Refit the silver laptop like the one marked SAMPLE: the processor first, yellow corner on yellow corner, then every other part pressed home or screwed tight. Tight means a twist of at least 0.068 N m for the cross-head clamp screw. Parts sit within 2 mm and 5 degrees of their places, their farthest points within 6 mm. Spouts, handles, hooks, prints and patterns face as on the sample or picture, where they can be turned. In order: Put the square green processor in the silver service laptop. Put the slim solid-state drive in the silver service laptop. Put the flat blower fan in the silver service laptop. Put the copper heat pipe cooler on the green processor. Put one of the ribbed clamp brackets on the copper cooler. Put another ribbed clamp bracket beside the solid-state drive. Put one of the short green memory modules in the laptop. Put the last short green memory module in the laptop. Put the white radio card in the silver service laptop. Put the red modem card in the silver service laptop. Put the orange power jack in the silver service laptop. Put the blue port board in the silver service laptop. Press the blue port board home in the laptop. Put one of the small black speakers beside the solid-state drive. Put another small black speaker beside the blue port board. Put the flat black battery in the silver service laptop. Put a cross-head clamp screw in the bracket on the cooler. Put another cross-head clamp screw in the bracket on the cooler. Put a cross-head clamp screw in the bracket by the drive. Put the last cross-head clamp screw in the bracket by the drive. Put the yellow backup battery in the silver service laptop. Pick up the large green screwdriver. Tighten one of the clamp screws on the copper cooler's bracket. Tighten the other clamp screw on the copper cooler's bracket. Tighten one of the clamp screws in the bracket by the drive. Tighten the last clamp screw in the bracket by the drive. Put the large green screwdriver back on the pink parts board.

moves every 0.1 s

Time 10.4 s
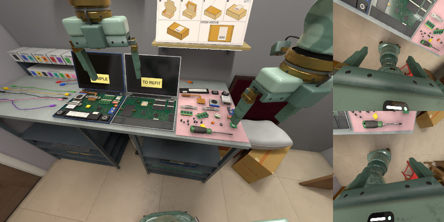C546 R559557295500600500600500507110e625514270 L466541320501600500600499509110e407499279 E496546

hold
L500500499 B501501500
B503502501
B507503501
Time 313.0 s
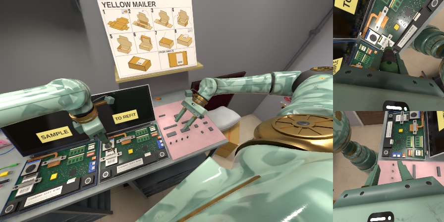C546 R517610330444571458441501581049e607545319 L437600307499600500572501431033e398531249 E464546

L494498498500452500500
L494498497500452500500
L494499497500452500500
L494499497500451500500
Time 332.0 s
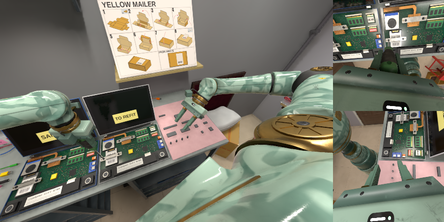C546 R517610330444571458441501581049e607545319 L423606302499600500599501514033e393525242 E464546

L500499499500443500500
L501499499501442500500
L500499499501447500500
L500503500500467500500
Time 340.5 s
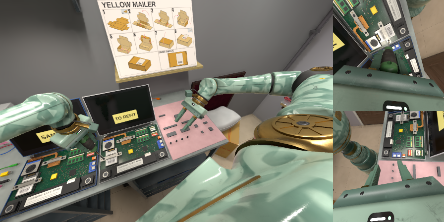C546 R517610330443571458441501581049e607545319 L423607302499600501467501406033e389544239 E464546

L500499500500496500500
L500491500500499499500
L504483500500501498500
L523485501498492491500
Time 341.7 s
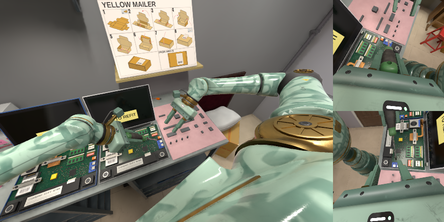C546 R502606324444571458441501581049e601549324 L474606311555574539557501418033e392561238 E464546

R457488482 L529502503504493493500
R466491485 L515502501502498498500e506504505
R476493489
R488496494
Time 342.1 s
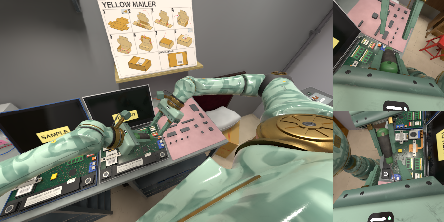C546 R488603318444571458441501581049e591555331 L479606312556571543559501420033e395565240 E464546

hold
hold
hold
R497504497
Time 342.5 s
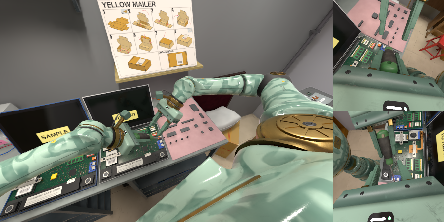C546 R488603318443571459441501581049e590555331 L479606312556571543559501420033e394565240 E464546

R493509494
R489513492
R486516491
R488514492
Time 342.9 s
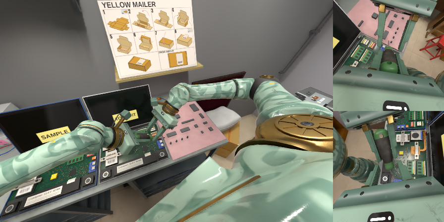C546 R483609314444571458441501581049e586559333 L479606312556571543559501420033e395565240 E464546

R491510494500501501500
R496506496
R499502498500500500500
hold
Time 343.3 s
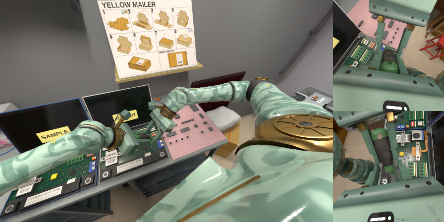C546 R481611313443571459442501581049e584561333 L479606312556571543559502420033e394565240 E464546

R500499500500500500460
R501499499500500500460
R501499499500500500463
hold
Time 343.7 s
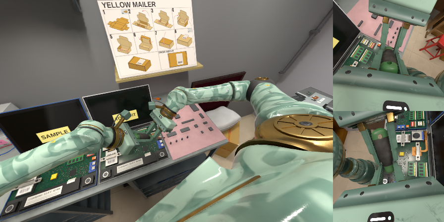C546 R481611313443571459442501581027e584561333 L479606312556571542559501419033e394565240 E464546

hold
hold
L500499500500500500522
hold
hold
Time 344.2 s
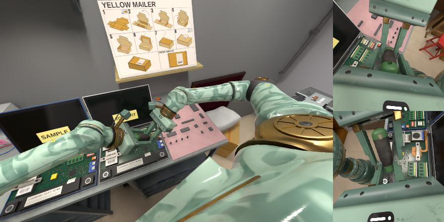C546 R481611313443571459442501581027e584561333 L479606312556571542559501419055e395565240 E464546

hold
L496496497
L490488492
L483477486
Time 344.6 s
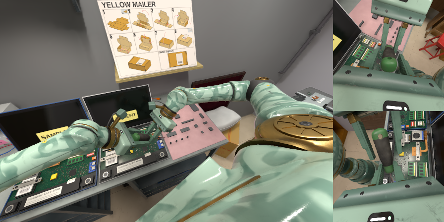C546 R481611313443571459442501581027e584561333 L476603309556571542559501419055e393563238 E464546

L475468481
L474468481
L479473484500500500500
R503499500 L488484490
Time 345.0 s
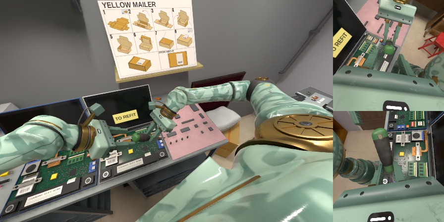C546 R481611313443571459442501581027e584561333 L466590302556571543559502420055e384554229 E464546

R508497501 L496493496
R521501504503501496500
R537510507506503491500
R549517508508505487500
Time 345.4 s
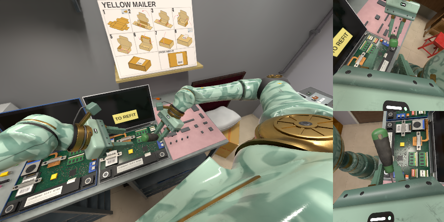C546 R493614315448578465445501583027e591557330 L466590302556571543559502420055e383553228 E464546

R555521509510507484500
R557523510511507482500 L500499499
R557522511510507481500
R558522511510507480500
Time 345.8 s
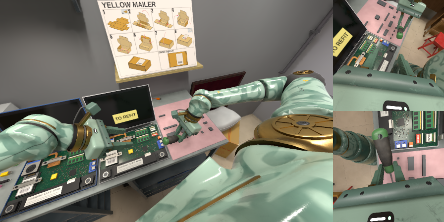C546 R518624320468593483454501589027e603550323 L466589302556571542559501419055e383553227 E464546

R559522511510507480500
R555524509509507481500
R549527508507506483500
R535528506505505488500 L500500500
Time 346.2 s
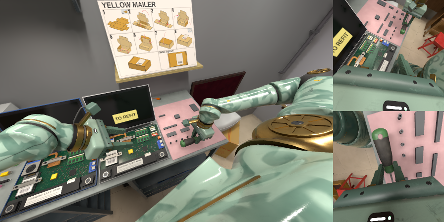C546 R540635324492600496462500593027e608546318 L466589302556571542559502419055e383553228 E464546

R518525503503503494500
R507517501
R502507500500500499500
hold
